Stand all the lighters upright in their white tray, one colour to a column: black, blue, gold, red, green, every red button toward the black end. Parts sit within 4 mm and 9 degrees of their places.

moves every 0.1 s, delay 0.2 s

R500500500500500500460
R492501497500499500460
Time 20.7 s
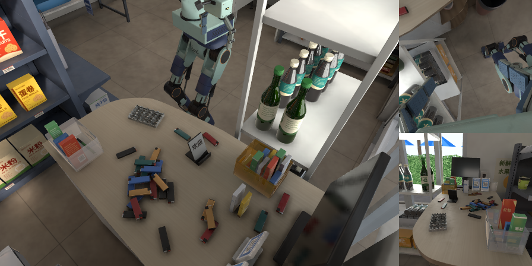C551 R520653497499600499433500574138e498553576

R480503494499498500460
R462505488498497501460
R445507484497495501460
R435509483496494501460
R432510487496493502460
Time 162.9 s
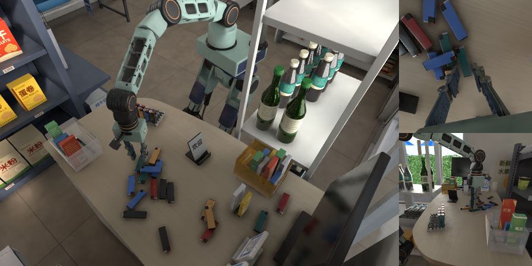C551 R446706388499600500401499515029e473612467

R500509501
R501511500500500500485
hold
hold
hold
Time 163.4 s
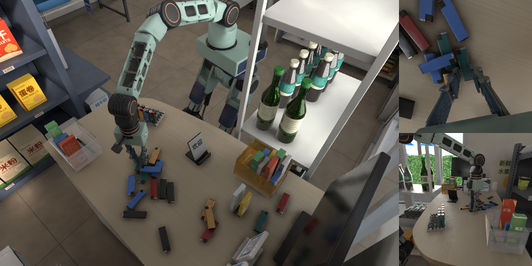C551 R445709388499600499401499514022e473613467

R501508500
R501500500
R502491502501501500490
R510482512501509500500
R516475521500517500500
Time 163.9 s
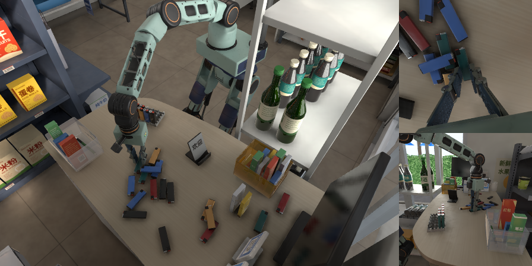C551 R446708388499600500401499514013e473611467

R512483516500513500503
R504496506
hold
hold
hold
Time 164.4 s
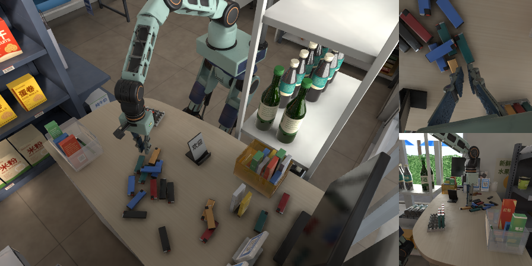C551 R450701394499600500405499531013e475600472

R499494500500499500517
R498490499500497500500
R492499495500490500500
R487514492500484500500
R490517494500489500500
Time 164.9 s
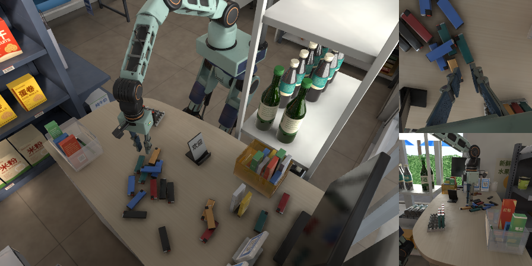C551 R450698393499600500404499527030e474601472

R497510498500496500500
R500503500
hold
R499501500
hold
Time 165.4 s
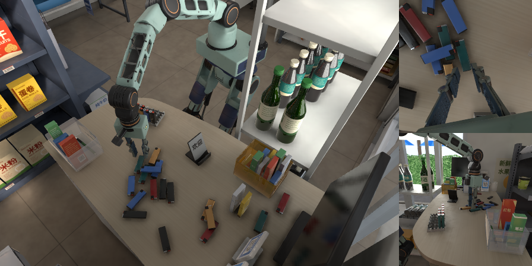C551 R446704391499600500401499513030e473606470

hold
R500503500
R499506500500501500500
R499508500
R499507500499501500500
hold
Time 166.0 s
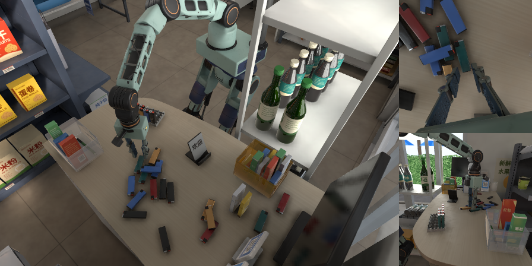C551 R446705391499600500401499514030e473608469

R500500500500500500500
R500500499
hold
R500500500
hold
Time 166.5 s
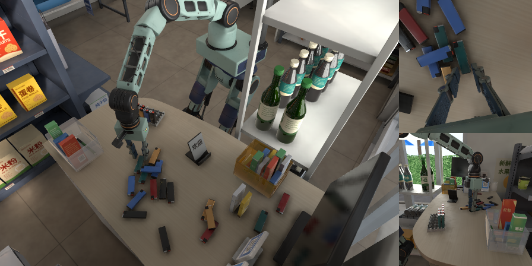C551 R446707391499600500401499515030e472608469

R500502500
R500504500
R500505500
R500505500500499500500
R500506500
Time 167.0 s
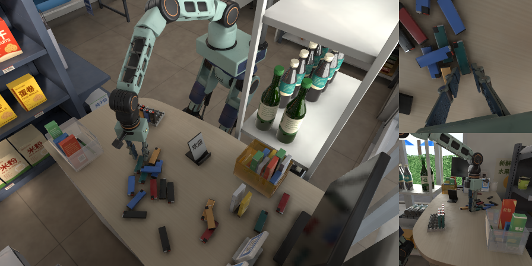C551 R446708391499600500401499515030e472609469

R500506500
R500506500
hold
R500500500
hold
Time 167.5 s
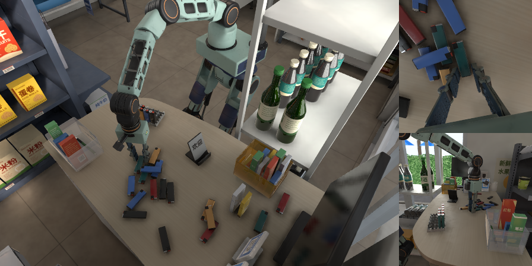C551 R446710391499600500401499514030e472610469

hold
hold
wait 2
R500500500500500500483
hold
hold
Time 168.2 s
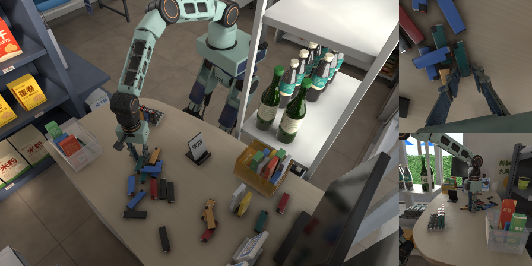C551 R446710391499600500401499514029e472610469

hold
hold
hold
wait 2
R500492500
R502482502500502500500
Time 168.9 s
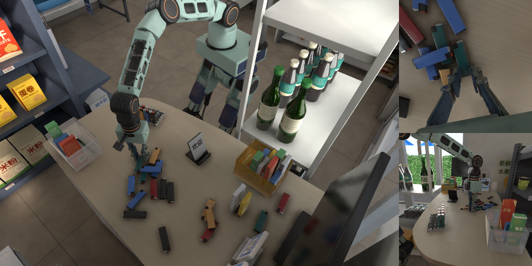C551 R446710391499600500401499514022e472610469

R510475511500510500500
R520476522500519500500
R530486532500529500500
R536499540501536499500
R540505543501540499500
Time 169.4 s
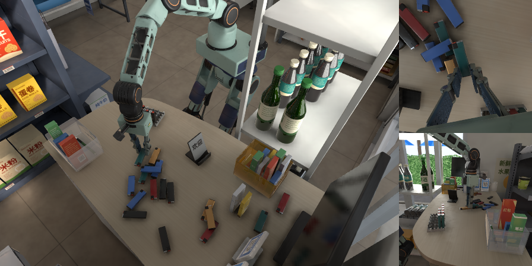C551 R452701398498600499406499534022e476593476

R542505545501541499500
R543505547501542499500
R544506547501544499500e530470515
R541509543501540499500
R535513538501535499500
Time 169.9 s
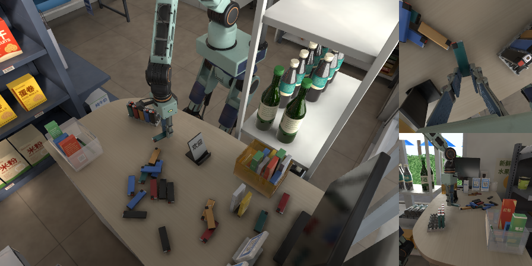C551 R475703422499600499457500590022e492572485

R521513523501521500500
R507511508501507500500
R500509500
R499507499500500499511
hold
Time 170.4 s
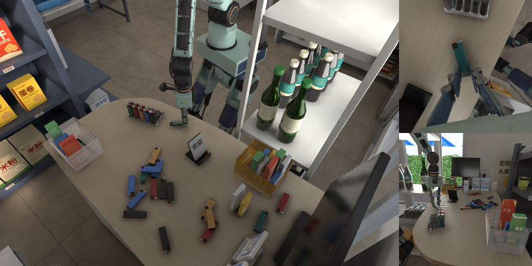C551 R487710435499600500498500600022e499569485

R500501500
hold
hold
hold
R500491500
R497483500500500497500
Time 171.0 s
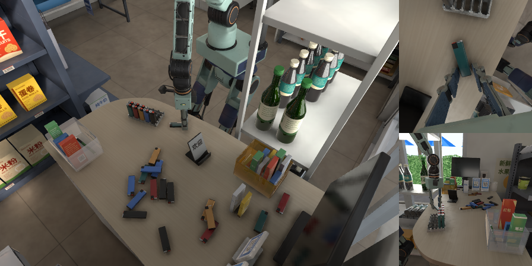C551 R487711435500600500498500600034e498570484

R485483500501500485500e470505516
R472489499502500472500e440524516
R465495498501500464500
R467500498500500464500
R479505499500500477500
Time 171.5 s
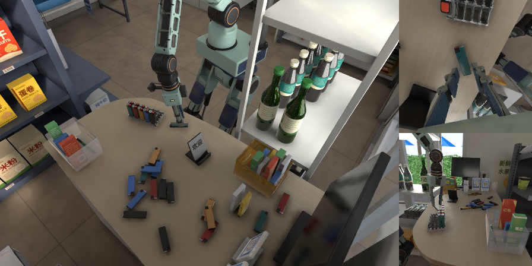C551 R479704435527596502498499600034e477578492

R493509499
R502506500
R501503500499500500500
R499500500
hold
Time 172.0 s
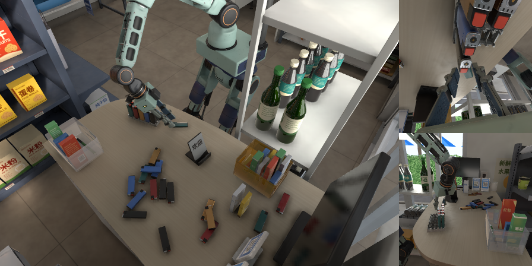C551 R472707435552585502497500600034e465590493

R500500500
hold
R500503500
R500508501
R500510501
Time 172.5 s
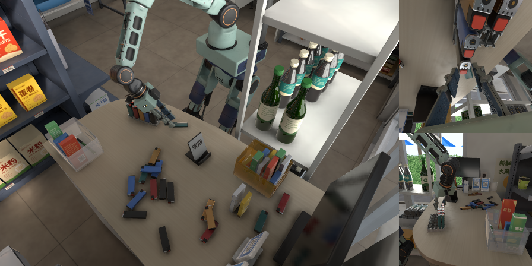C551 R472707435552585501497500600034e465590493

R500508500
R500505500500500500480
hold
R500501500
hold
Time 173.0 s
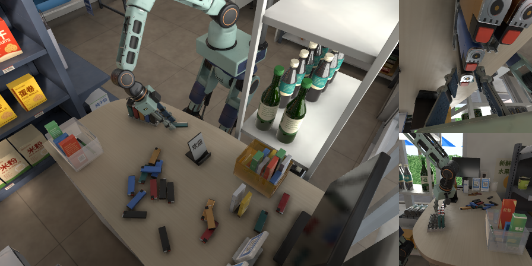C551 R472710435552585501497500600026e464592492

hold
hold
R500496500
R500487500
R498468502492498503500
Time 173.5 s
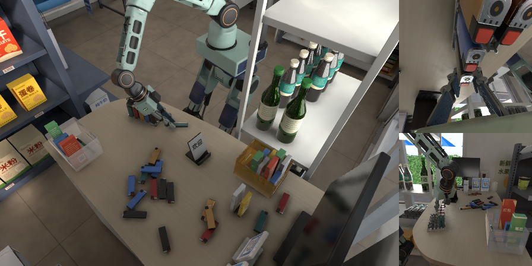C551 R472710435552585501497500600022e464592492

R494446506479493509500
R490441513471489515500
R484452517468487518500
R479468518470487519500
R474481519474488519500e516483556
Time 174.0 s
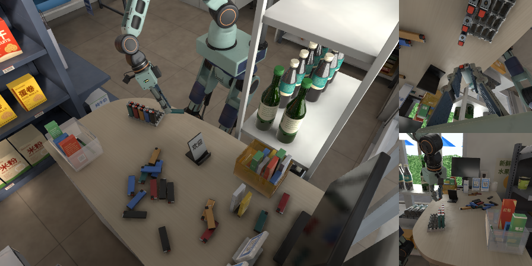C551 R468686440534590473478536591022e478568517

R472490521477489521500e506495555
R469496522478490523500
R468500523479490525500
R467503524480490527500
R467505524480492530500
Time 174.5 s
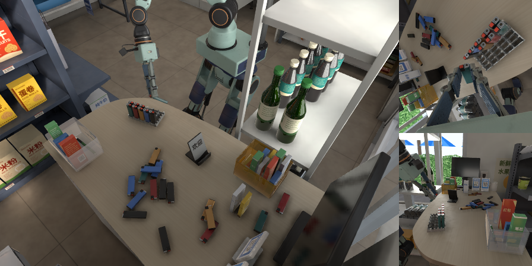C551 R453681451507580440441552562022e481567549

R471508521482493533500
R475512518484495534500
R481517513486497534500e492592565
R486523508487499535500e494596547
R492524502490500529500e495580526
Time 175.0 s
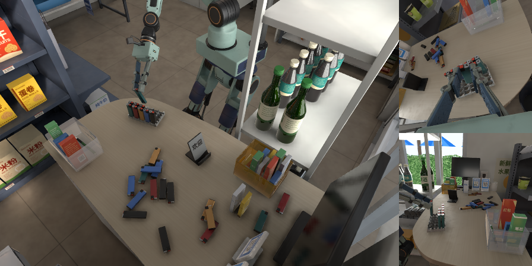C551 R438687462475551418410520540022e473606593

R497517496495500514500
R499511496500500504500
R500506498
hold
hold
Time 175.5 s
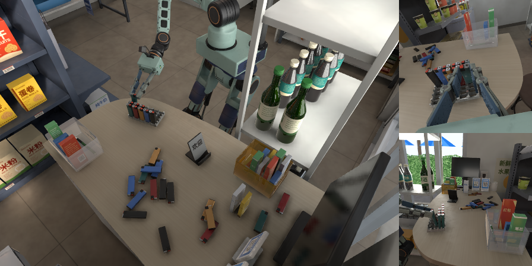C551 R436694462463534414408498539022e471629598

hold
R500501500
R500502501500501501500
R500504502
R501504502
R499504500502500499500
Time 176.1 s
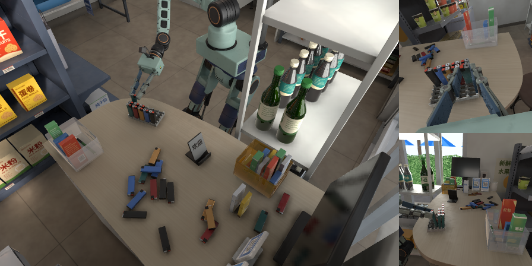C551 R436695462462534414408498539022e470629598

R499504497506500498500
R498503496508500497500
R498503496508500497500
R498503496508500497500
R498503495507500497500
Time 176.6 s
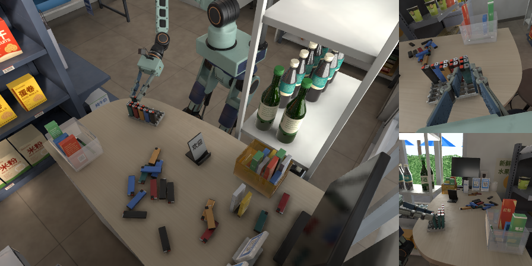C551 R435697461464543417408498539022e466617590

R498501495505500498500
R498500496504500498500
R499499497
hold
hold
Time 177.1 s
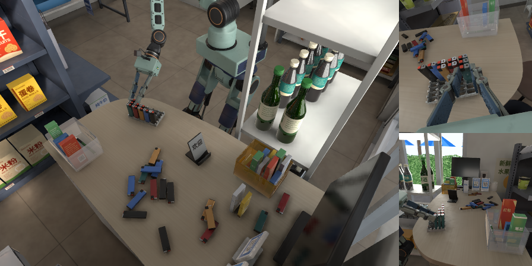C551 R434698459466553422408498539022e463605580

hold
R500500500500500500510
R500500500500500500506
hold
hold
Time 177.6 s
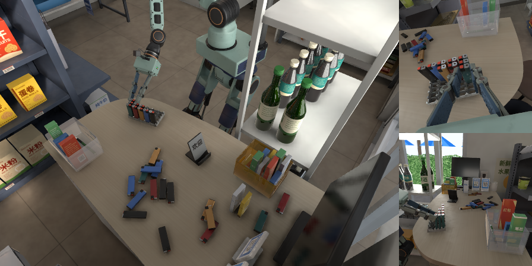C551 R434698459466553422408498539028e463605580

hold
R502496505
R505489509500500500505
R509476501503496500500
R513465484506490500500
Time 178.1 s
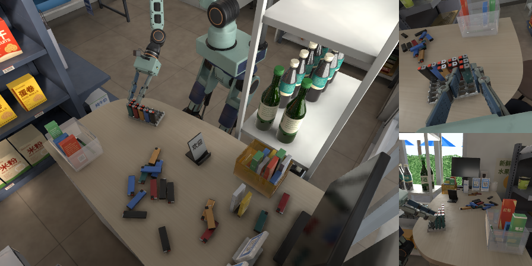C551 R435696460466553422408498539029e465603582

R516470462507488499500
R517482446506489499500
R516491437504491500500
R517494436503493500500
R517496437503493500500
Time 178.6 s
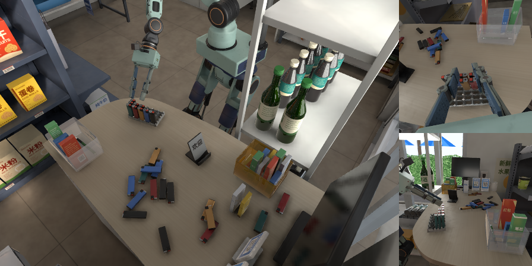C551 R442683442480561423403495522034e466582557

R517497437503493500500
R517498436503494500500
R517499436503494500500
R517499437503494500500
R517500436503495500500
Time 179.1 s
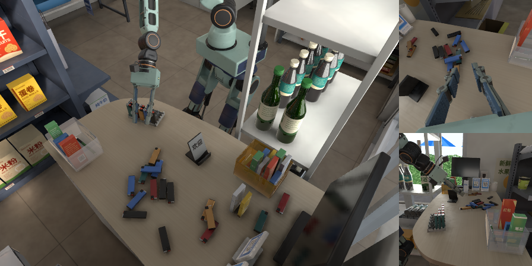C551 R451681406490565425401495509034e466578521

R516502437502495500500
R516503437502494500500
R515505438502494500500
R516506437502494500500
R515511438503493500500e519531446
